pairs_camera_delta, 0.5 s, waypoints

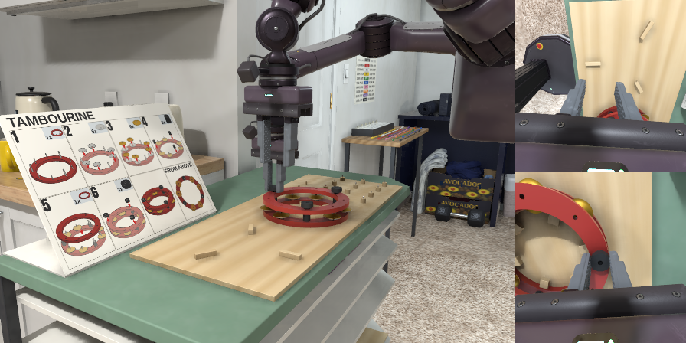R 42 37 1082, 0 98 21, -79 -13 60, 25. L 34 -24 747, 0 98 22, -78 -14 61, 40. Base. Camera 334, 0 -98 -22

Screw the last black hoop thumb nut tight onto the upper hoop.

R: position x=-1 y=+1 z=+0 rotation rx=+0.1 ry=+62.1 rz=+13.6 grip=-8 | L: position x=+0 y=+0 z=+0 rotation rx=-0.1 ry=+0.0 rz=+0.0 | base forward=+0 left=+0 turn_left=+0.0
